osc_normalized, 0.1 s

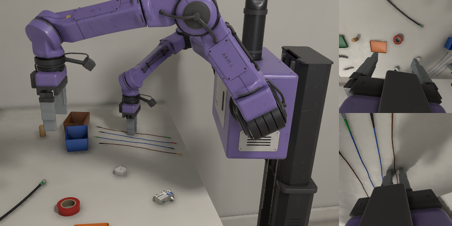R 421 -296 12, 0 -2 -100, -20 -98 2, 21. L 566 218 283, 0 0 -100, 0 -100 0, 94. Base. Camera 309 1093 652, -2 -93 -38, -100 2 2

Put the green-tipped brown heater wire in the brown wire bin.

[0.000, 0.000, 0.000, 0.000, 0.000, 0.000, 0.69, 0.000, 0.000, 0.000, 0.000, 0.000, 0.000, -1.00, 0.000, 0.000, 0.000]
